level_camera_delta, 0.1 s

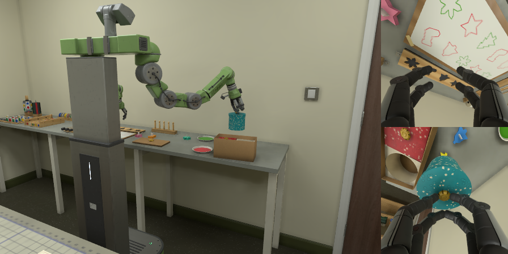R 321 275 1684, 35 93 6, -17 0 99, 19, tips 18 -17 146, 18 17 146, -18 5 142, -18 -5 142. L -576 399 2083, -7 93 37, -99 0 -17, 47, tips 18 31 147, 18 -32 146, -18 -31 146, -18 32 146. Base. Camera 544, 0 22 97, 100 0 0

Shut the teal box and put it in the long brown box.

R504499497500500499486t500525487i500463479m500477486r500523486 L500500500500500500501t500500500i500500500m500500500r500500500 B500500500
